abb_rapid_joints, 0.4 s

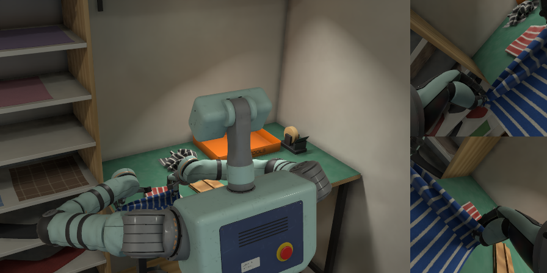R joints 66 36 -59 98 52 -94 100, 590 -71 72, 12 0 -99, 99 -1 12, 0, tips 14 38 102, 18 49 105, 4 50 104. L joints 67 48 -62 102 55 -85 96, 597 131 80, 12 0 -99, -99 0 -12, 0, tips 13 -35 103, 18 -46 105, 3 -43 104. Torso joints 196. Base. Camera -706 539 1013, 78 -44 -44, -48 -87 2
T_ROB_R: MoveAbsJ [66.4,36.3,-59.0,97.6,52.4,-94.1,99.9], vmax, fine, tool0;
T_ROB_R: g_MoveTo 0.0;
T_ROB_R: Set_thumb [13.8,37.7,101.7];
T_ROB_R: Set_index [17.7,49.5,104.6];
T_ROB_R: Set_middle [3.8,49.5,104.3];
T_ROB_L: MoveAbsJ [67.4,47.9,-61.7,101.5,54.8,-84.9,96.1], vmax, fine, tool0;
T_ROB_L: g_MoveTo 0.0;
T_ROB_L: Set_thumb [13.5,-35.2,103.0];
T_ROB_L: Set_index [17.8,-45.6,105.2];
T_ROB_L: Set_middle [3.5,-42.7,103.9];
Set_torso [196.4];
Set_base [0.0,0.0,0.0];

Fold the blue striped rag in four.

T_ROB_R: MoveAbsJ [67.0,34.6,-59.4,91.7,51.9,-89.8,96.2], vmax, fine, tool0;
T_ROB_R: Set_thumb [14.6,45.6,98.4];
T_ROB_R: Set_index [17.1,41.4,101.6];
T_ROB_R: Set_middle [4.1,47.0,103.2];
T_ROB_L: MoveAbsJ [67.8,45.7,-62.1,95.3,54.8,-81.0,92.1], vmax, fine, tool0;
T_ROB_L: Set_thumb [14.3,-46.5,98.3];
T_ROB_L: Set_index [16.9,-35.1,101.2];
T_ROB_L: Set_middle [3.7,-40.9,102.7];
Set_base [-0.2,0.1,0.0];
